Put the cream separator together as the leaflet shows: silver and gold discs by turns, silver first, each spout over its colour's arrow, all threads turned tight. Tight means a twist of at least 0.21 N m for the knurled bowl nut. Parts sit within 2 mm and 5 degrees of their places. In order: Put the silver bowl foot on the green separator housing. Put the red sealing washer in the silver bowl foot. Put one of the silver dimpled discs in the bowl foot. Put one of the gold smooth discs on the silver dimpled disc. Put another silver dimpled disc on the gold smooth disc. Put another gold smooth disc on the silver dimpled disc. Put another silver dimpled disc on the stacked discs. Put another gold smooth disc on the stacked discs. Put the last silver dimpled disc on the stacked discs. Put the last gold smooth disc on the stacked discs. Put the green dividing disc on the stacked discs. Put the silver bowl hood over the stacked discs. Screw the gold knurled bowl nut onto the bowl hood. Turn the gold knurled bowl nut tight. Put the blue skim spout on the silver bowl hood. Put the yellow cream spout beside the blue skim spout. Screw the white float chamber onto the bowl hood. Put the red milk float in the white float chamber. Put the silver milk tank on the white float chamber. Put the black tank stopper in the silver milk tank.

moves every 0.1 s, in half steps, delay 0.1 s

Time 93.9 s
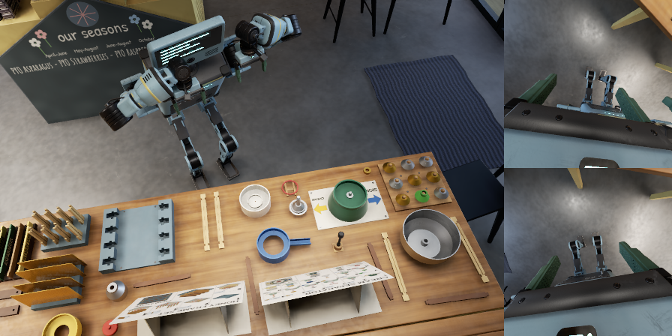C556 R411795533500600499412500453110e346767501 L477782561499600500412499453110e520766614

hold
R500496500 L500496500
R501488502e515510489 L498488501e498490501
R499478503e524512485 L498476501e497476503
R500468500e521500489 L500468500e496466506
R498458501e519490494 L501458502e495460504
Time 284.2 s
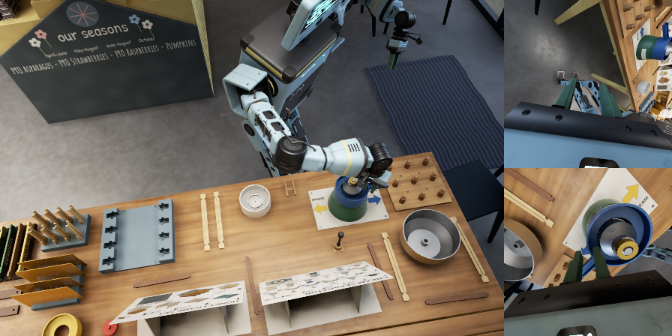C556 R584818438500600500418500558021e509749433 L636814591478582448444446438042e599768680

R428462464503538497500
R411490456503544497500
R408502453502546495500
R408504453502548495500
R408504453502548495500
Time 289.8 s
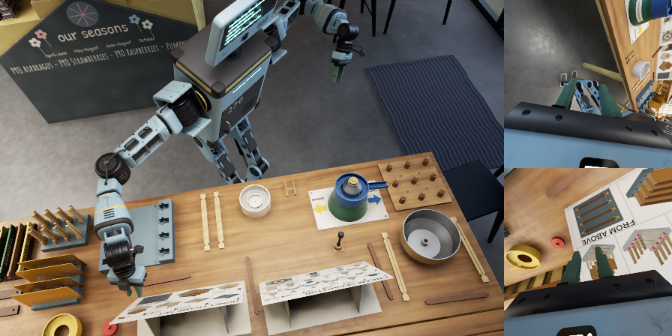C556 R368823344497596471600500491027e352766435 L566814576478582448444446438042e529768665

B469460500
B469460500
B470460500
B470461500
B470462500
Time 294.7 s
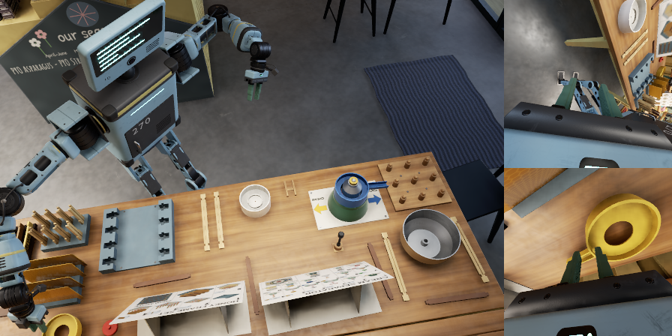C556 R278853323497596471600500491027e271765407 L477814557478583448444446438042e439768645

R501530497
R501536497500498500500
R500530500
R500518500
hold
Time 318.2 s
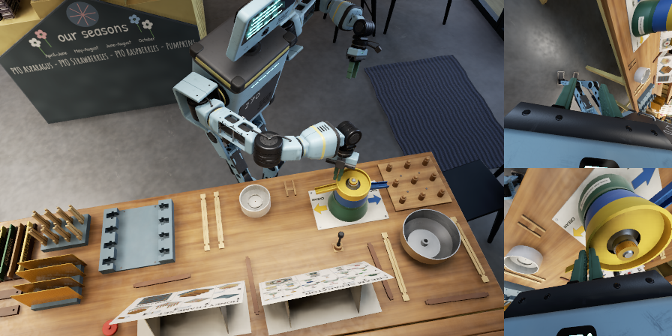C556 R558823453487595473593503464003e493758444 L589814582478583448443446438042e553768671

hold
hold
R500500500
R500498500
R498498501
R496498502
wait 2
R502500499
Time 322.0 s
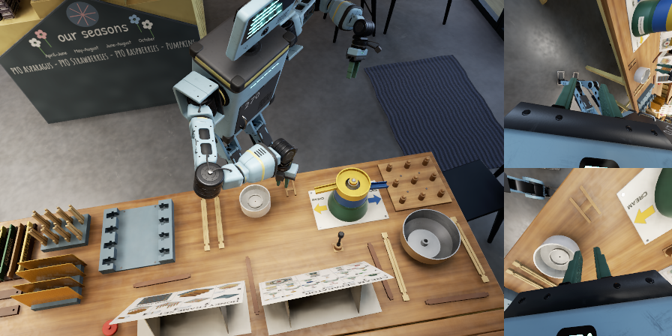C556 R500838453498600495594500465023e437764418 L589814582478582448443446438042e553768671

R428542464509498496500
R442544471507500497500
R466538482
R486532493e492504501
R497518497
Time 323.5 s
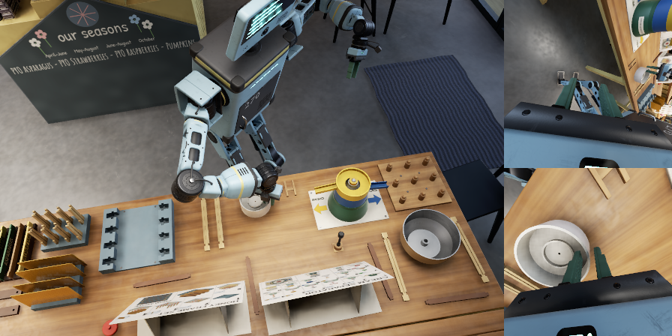C556 R490856446500600500594500466023e424771419 L589814582478583448443446438042e553768671

R500514500
R500504500
hold
R500500500500500500477
hold
hold
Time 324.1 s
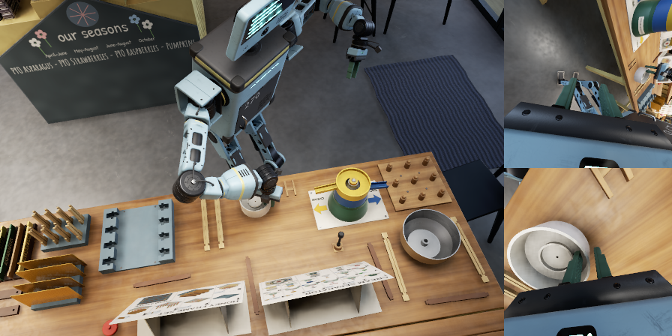C556 R490858446500600500594500466015e425772419 L589814582478583448443446438042e553768671

hold
hold
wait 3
R500484500
R500464500
R500438500
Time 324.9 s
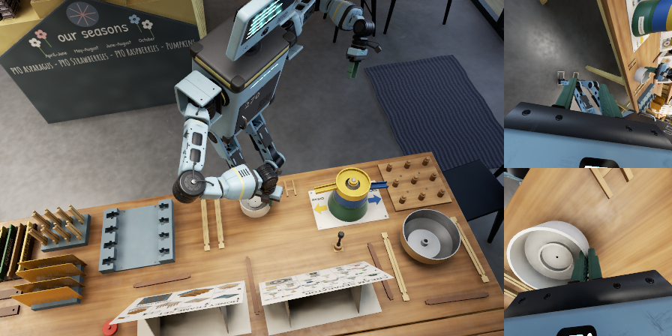C556 R490856446500600500594500466004e423771419 L589814582478583448443446438042e553768671

R503418501e490462498
R509406500501498502500e497456497
R521406504501490502500e512460497
R547418508501468502500
R569436514500446500500
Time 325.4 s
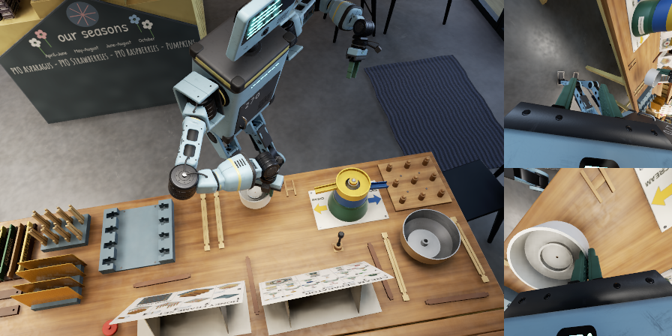C556 R492835446500600500595500469004e422762418 L589814582478583448443446438042e553768671

R585446515500436500500
R590452516500436500500
R592452517500436500500
R590452518500434500500e589472514
R590452518500434500500
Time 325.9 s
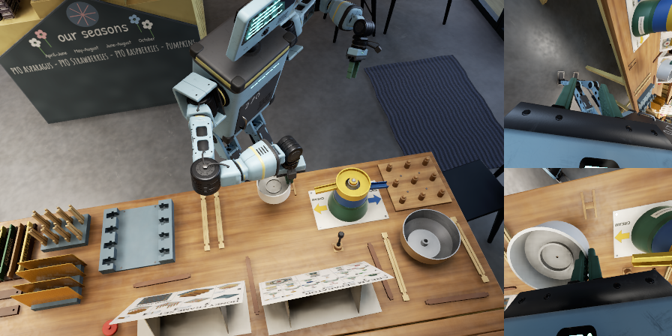C556 R514820451499600500597501525004e445756419 L589814582478583448443446438042e553768671

R590452518499436498500
R590452518499436498500
R590452516500434500500
R592456517500434500500
R595460518499434498500
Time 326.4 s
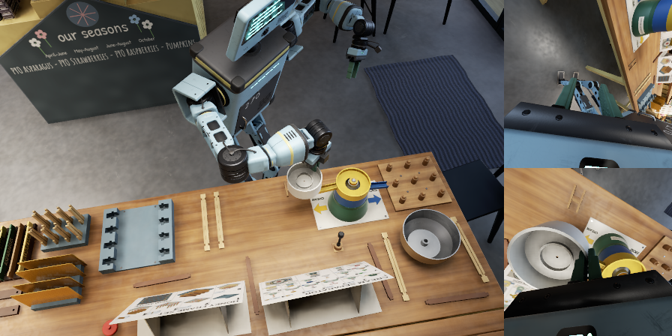C556 R541806457499600500559500581004e472749429 L589814582478583448443446438042e553768671

R597470517499434498500
R597482517497434499500
R593498519497436499500
R583508516499444498500
R553520507500466500500
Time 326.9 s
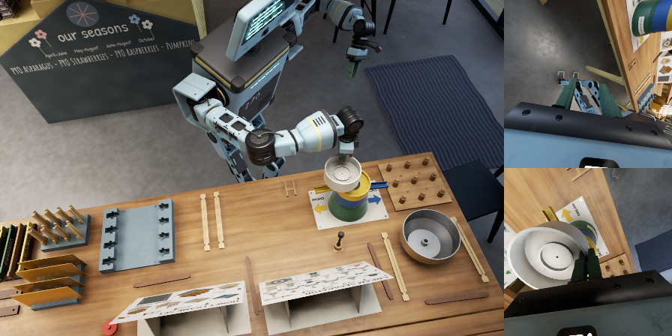C556 R564800462500600500507500600004e490749442 L589814582478583448443446438042e553768671

R522526501497488499500
R504520498
R499506498
hold
hold
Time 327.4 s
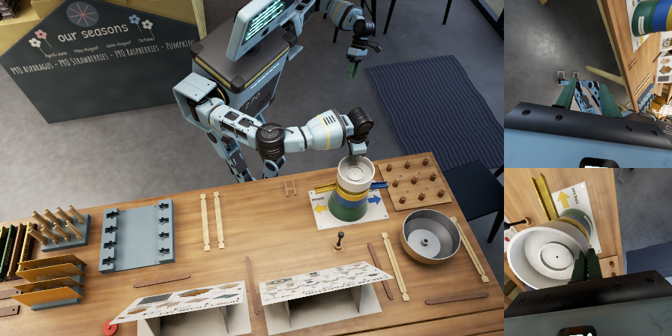C556 R571805463500600500492500600004e496752448 L589814582478583448443446438042e553768671

R500514500
R499528498501500502500
R499530498
R502524499
R500520500
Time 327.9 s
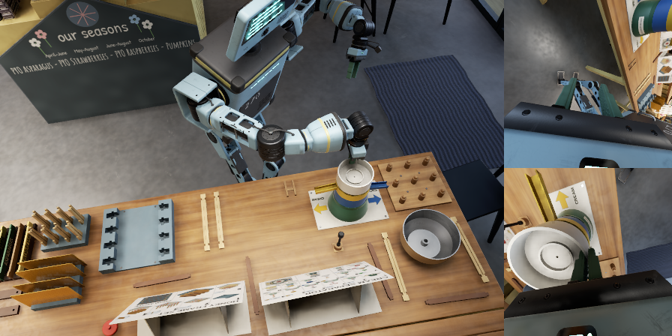C556 R571810463499600501492499600004e496755448 L589814582478583448443446438042e553768671

R500516500
R500508500
hold
hold
R498500501
R498498501
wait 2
R501500502
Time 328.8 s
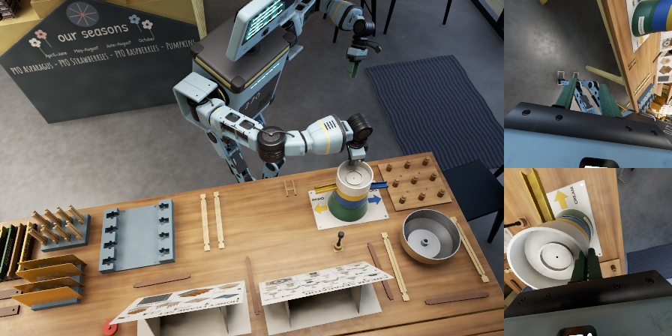C556 R571812463499600501492499600004e496756447 L589814582478583448443446438042e553768671

R501502502
hold
hold
R498502501500500500516
hold
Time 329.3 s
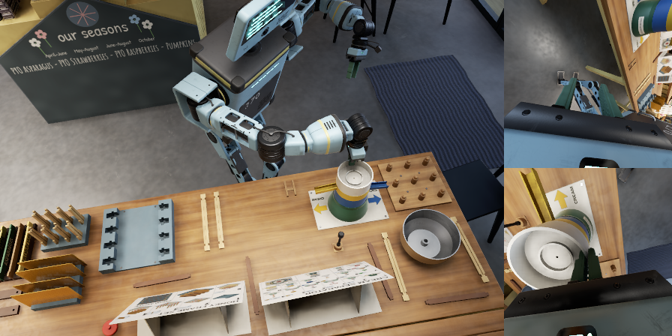C556 R571812464499600500492500600005e496756448 L589814582478583448443446438042e553768671

hold
hold
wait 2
R500484500
R497466497
R478452484498494501500
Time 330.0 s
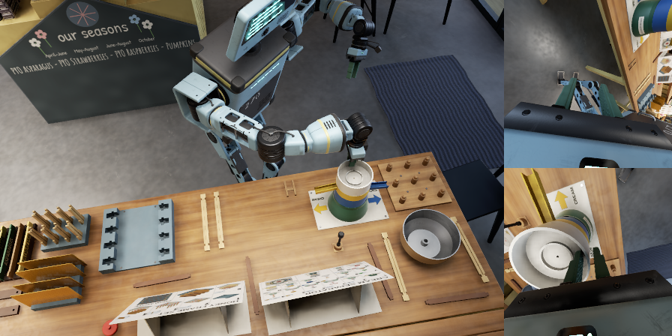C556 R571810464499600500492500600020e496756447 L589814582478583448443446438042e553768671

R454450470499490503500
R433468455499484503500
R418492446497480503503e426484440
R409504441496480506500
R409504441498480505500
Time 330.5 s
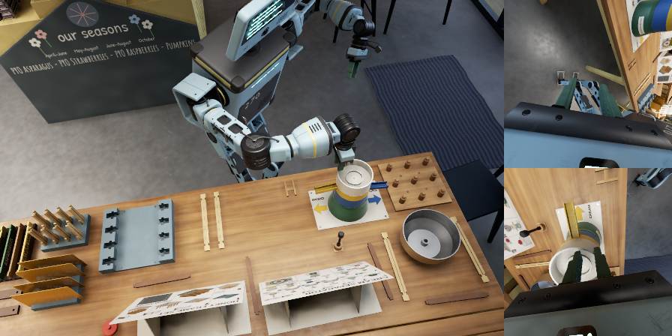C556 R553802451497600497477502597023e479749433 L589814582478582448443446438042e553768671

R409506441498480505500
R409504441497480503500
R410504443497480503500
R410504443498480505500
R412504442496478506500
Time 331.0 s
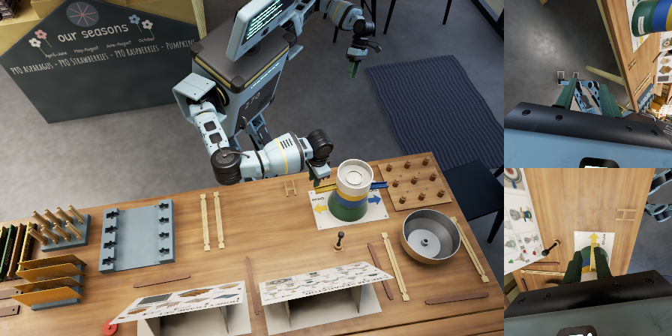C556 R528804435495600494458504591023e455750422 L589814582478582448443446438042e553768671

R412504442496478506503
R412504442497480503500
R411504440497480503500e407502492
R409504441498480505500e410500498
R412504442497480503500
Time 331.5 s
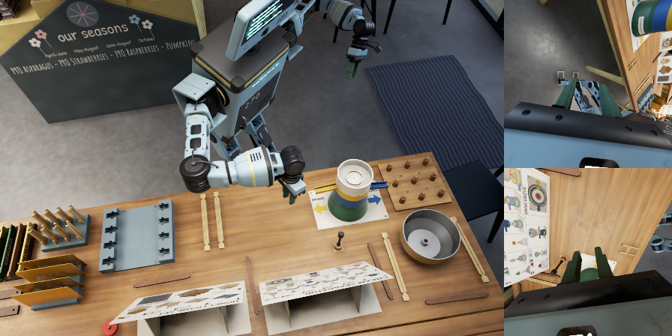C556 R506805420494599489443505582026e436751418 L589814582478582448443446438042e553768671

R412504442495480504500
R411502440495480504503
R411504440498480505500
R412506442498480505500
R412504442495480504500
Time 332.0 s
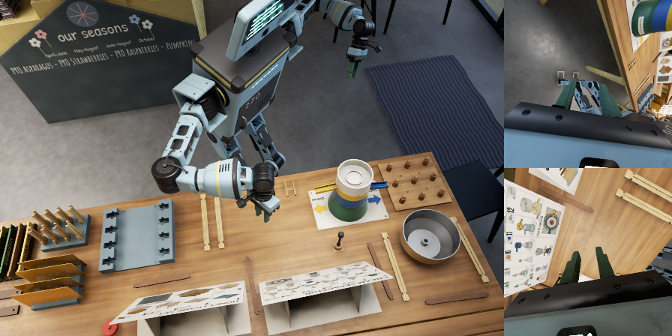C556 R482806403493599485428505569029e412754420 L589814582478582448443446438042e553768671

R411504440495478504500
R409504441495478504500
R412504442497480503500
R412504442497480503500
R411504440495480504503
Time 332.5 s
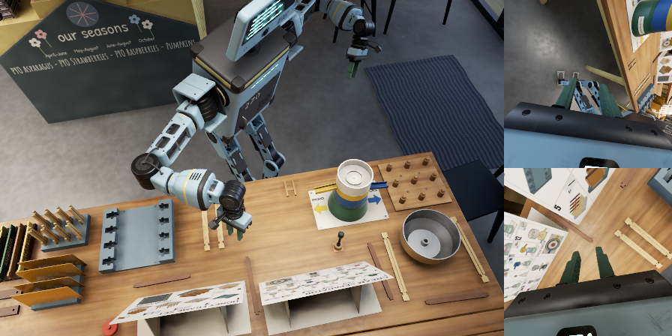C556 R458807387493598481416505553029e393758427 L589814582478582448443446438042e553768671

R411504440495480504500
R412504442495478504500
R412504442496478506500
R412504442498480505500
R411504440497480503500
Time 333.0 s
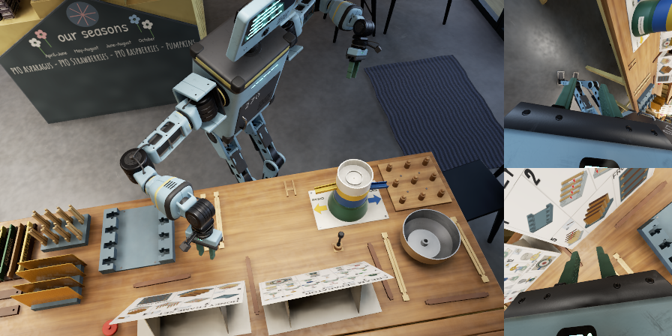C556 R432808369494597476406503534032e380761436 L589814582478582448443446438042e553768671

R411504440495480504500
R412504442495478504500
R413504444495478504503
R418506446495480504500e500508500 Le501500502
R428510450497482503500
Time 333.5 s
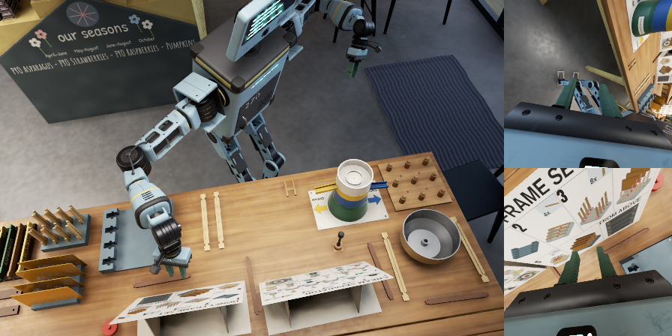C556 R410810354496596472401501516035e377761438 L589814582478582448443446438042e553768671

R453518468497490503500
R479522487
R497518497
R500506500500498500500
hold
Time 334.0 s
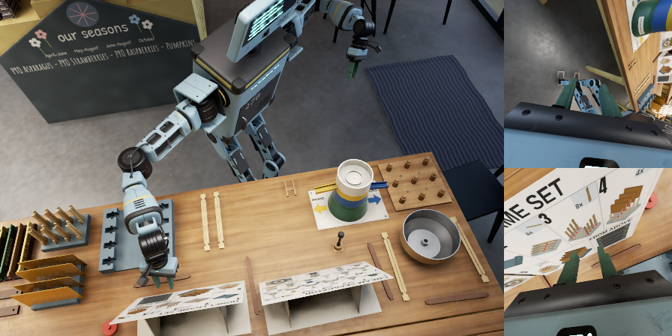C556 R402814348497596471400500509035e378762437 L589814582478582448443446438042e553768671

R500500500500500500500
hold
B498497500
B495493500
B491488500
B487483500
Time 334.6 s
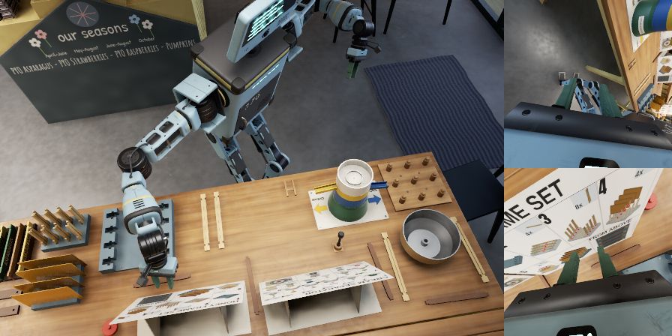C556 R400814348497595471400500509035e375762437 L588815581478582448443446438042e549768670

B483479500
B480475500
B478472501
B476469501
B474467500
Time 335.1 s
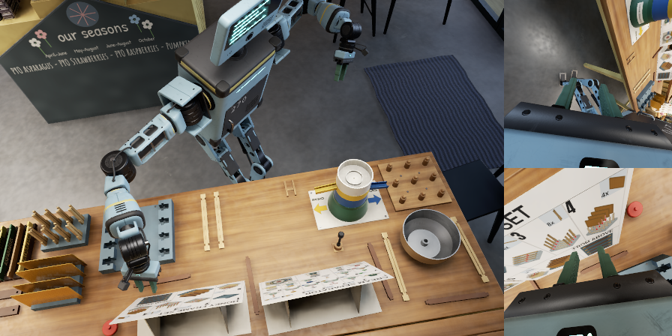C556 R386814345497596471400500509035e362762434 L573814579478582448443446438042e536768667

B472465500
B471463500
B471463500
B471463500
B472464501
